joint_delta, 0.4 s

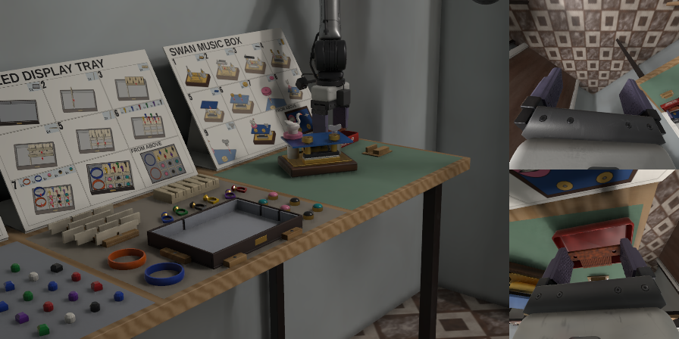R joints 24 110 -74 111 93 -39 124, 215 -617 45, 0 0 -100, -86 51 0, 77. L joints 88 10 -83 91 88 -97 81, 497 -48 232, 0 0 -100, 0 -100 0, 94. Torso joints 369. Base. Camera 1998 -544 479, -95 -14 -29, -14 99 -3

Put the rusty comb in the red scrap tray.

R488468492482471517521490
